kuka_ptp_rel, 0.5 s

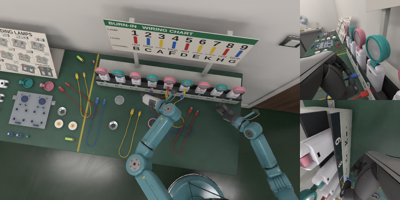R joints 43 2 -36 74 48 -45 153, 628 78 123, 58 80 15, 7 13 -99, 12, tips 17 28 106, 17 66 108, 6 44 74. L joints 59 45 -51 85 13 -92 128, 628 439 134, 54 6 -84, 4 -100 -4, 2, tips 19 -34 106, 19 -57 108, 7 -45 62. Torso joints 298. Base. Camera 291 400 1357, 24 3 -97, 14 -99 1

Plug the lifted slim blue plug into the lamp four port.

R: GRIP(12.2)
L: PTP_REL {A1 0.45, A2 -0.51, A3 -0.06, A4 -1.51, A5 -0.01, A6 1.59, A7 -1.08}
L: GRIP(0.5)
L: SET_thumb({thumb_x 2.1, thumb_y -11.8, thumb_z -7.8})
L: SET_index({index_x 2.6, index_y 10.5, index_z -8.2})
L: SET_middle({middle_x 0.0, middle_y 1.0, middle_z 1.1})
